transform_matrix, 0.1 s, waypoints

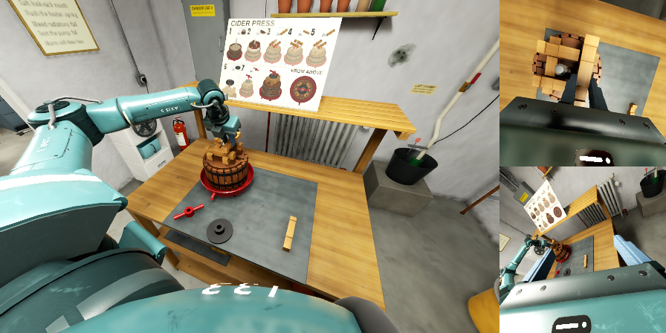R 236 -302 524, 82 46 -33, 32 -86 -39, 110. L 520 393 253, 38 7 -92, 17 -99 -1, 22. Base. Head 32 40. Camera 101 45 587, 65 40 -65, 53 -85 0
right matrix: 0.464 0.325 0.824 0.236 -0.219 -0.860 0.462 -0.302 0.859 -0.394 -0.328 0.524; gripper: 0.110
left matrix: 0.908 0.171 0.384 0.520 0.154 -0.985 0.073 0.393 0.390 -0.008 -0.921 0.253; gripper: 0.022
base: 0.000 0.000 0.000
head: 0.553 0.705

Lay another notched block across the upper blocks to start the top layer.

right matrix: 0.464 0.324 0.824 0.236 -0.219 -0.860 0.461 -0.302 0.858 -0.394 -0.328 0.524
left matrix: 0.908 0.171 0.383 0.520 0.154 -0.985 0.076 0.394 0.391 -0.010 -0.921 0.251; gripper: 0.000
